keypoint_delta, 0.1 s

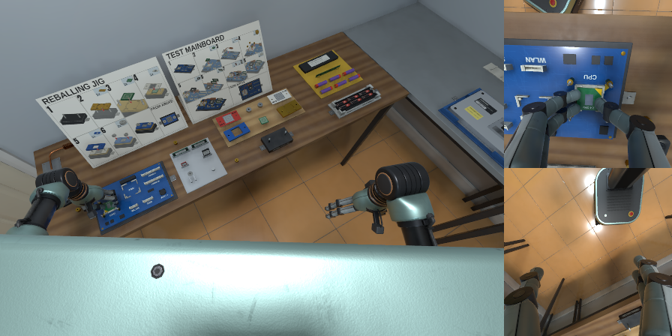R 299 669 181, 0 100 0, -100 0 3, 126, tips 0 -75 146, 12 74 147, -12 74 147. L -531 832 254, 1 100 4, -89 3 -46, 20, tips 0 18 145, 12 -19 146, -12 -19 146. Base. Camera 872, 0 90 44, 100 0 0

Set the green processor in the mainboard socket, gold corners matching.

R500500500i500500500m500500500 L501502500503499502495500498t500499500i500499500m500499500 B500500500
